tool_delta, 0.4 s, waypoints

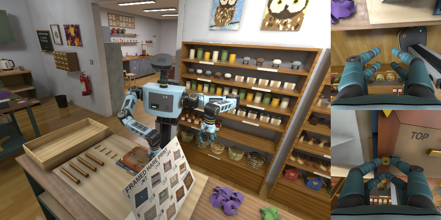R -30 724 765, 9 98 18, -91 0 42, 15, tips 18 -16 131, 19 15 131, -19 6 128, -19 -8 128. L 276 575 793, 0 100 0, -82 0 58, 21, tips 18 19 131, 19 -19 131, -19 -19 131, -19 19 131. Base. Camera 787, 2 42 91, 100 -4 0

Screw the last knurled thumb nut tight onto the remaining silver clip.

R510484499527500625485t500506498i500490496m500499500r500501500 L500500500500500500499t500500500i500500500m500500500r500500500 B500500500
